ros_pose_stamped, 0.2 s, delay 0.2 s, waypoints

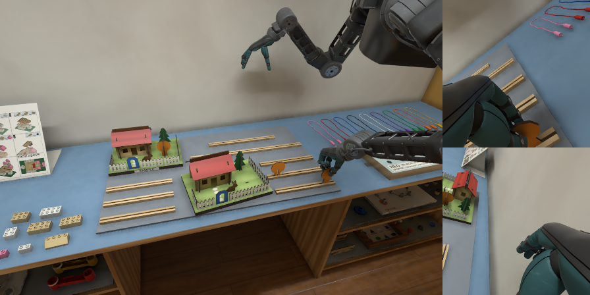R 459 -160 356, 0 0 -100, 100 0 0, 96, tips 15 -12 123, 21 106 124, 4 106 125, -13 107 122. L 106 165 82, 1 0 -100, -48 88 0, 8, tips 15 -36 125, 21 -60 126, 4 -60 124, -10 -40 67. Base. Camera 310 996 705, 21 -80 -57, -96 -26 0
right_pose: {position: {x: 0.4586, y: -0.1601, z: 0.3564}, orientation: {x: -0.707, y: -0.707, z: 0.000, w: 0.000}}
right_gripper: {position: 0.0960}
right_thumb: {thumb_x: 0.0149, thumb_y: -0.0120, thumb_z: 0.1231}
right_index: {index_x: 0.0211, index_y: 0.1056, index_z: 0.1242}
right_middle: {middle_x: 0.0039, middle_y: 0.1063, middle_z: 0.1253}
right_ring: {ring_x: -0.0125, ring_y: 0.1067, ring_z: 0.1216}
left_pose: {position: {x: 0.1062, y: 0.1648, z: 0.0817}, orientation: {x: -0.246, y: 0.969, z: -0.001, w: 0.003}}
left_gripper: {position: 0.0083}
left_thumb: {thumb_x: 0.0152, thumb_y: -0.0364, thumb_z: 0.1246}
left_index: {index_x: 0.0213, index_y: -0.0598, index_z: 0.1258}
left_middle: {middle_x: 0.0041, middle_y: -0.0596, middle_z: 0.1245}
left_ring: {ring_x: -0.0100, ring_y: -0.0403, ring_z: 0.0666}
base: {forward: 0.0000, left: 0.0000, turn_left: 0.000}

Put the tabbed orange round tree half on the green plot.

right_pose: {position: {x: 0.4586, y: -0.1601, z: 0.3571}, orientation: {x: -0.707, y: -0.707, z: 0.000, w: 0.000}}
left_pose: {position: {x: 0.1064, y: 0.1653, z: 0.0827}, orientation: {x: -0.246, y: 0.969, z: -0.001, w: 0.003}}
left_gripper: {position: 0.0000}
left_thumb: {thumb_x: 0.0163, thumb_y: -0.0448, thumb_z: 0.1224}
left_index: {index_x: 0.0209, index_y: -0.0497, index_z: 0.1223}
left_middle: {middle_x: 0.0039, middle_y: -0.0514, middle_z: 0.1221}
left_ring: {ring_x: -0.0098, ring_y: -0.0400, ring_z: 0.0662}
base: {forward: 0.0002, left: 0.0000, turn_left: 0.000}
